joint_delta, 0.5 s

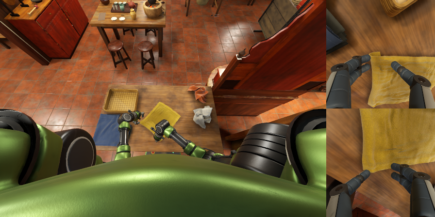R joints -49 -11 93 27 -84 82, 262 15 875, 18 -13 -97, 78 -59 22, 46, tips 0 -33 145, 12 31 147, -12 31 146. L joints 11 -17 94 45 -52 109, 405 208 874, 10 -7 -99, 76 -63 12, 46, tips 0 32 146, 12 -31 146, -12 -31 146. Torso joints 828. Base. Head 0 66. Camera 90 0 1811, 41 0 -91, 0 -100 0

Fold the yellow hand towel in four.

R724552430562373305499t500500500i500501500m500500500 L339606414335552746501t500500500i500500500m500500500 B500500500 E501500
